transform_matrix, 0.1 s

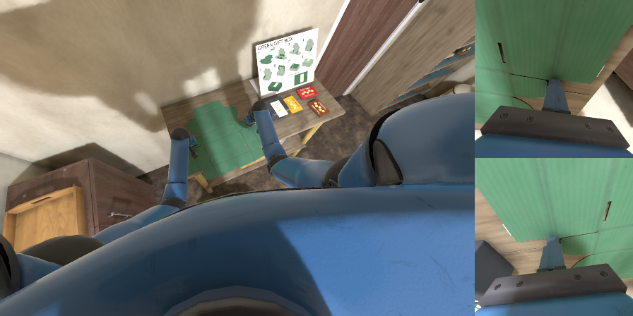R 617 -254 816, 29 4 -96, -15 99 -1, 0. L 558 133 815, 25 4 -97, -15 99 0, 0. Base. Head -16 67. Camera 86 -16 1635, 37 -11 -92, -28 -96 0
right matrix: -0.944 -0.151 0.292 0.617 -0.146 0.989 0.036 -0.254 -0.294 -0.009 -0.956 0.816; gripper: 0.000
left matrix: -0.957 -0.150 0.246 0.558 -0.146 0.989 0.038 0.133 -0.249 0.000 -0.968 0.815; gripper: 0.000
base: 0.000 0.000 0.000
head: -0.279 1.170

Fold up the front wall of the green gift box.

right matrix: -0.956 -0.142 0.257 0.584 -0.137 0.990 0.036 -0.232 -0.259 -0.001 -0.966 0.813
left matrix: -0.960 -0.146 0.238 0.531 -0.141 0.989 0.039 0.153 -0.241 0.004 -0.970 0.814
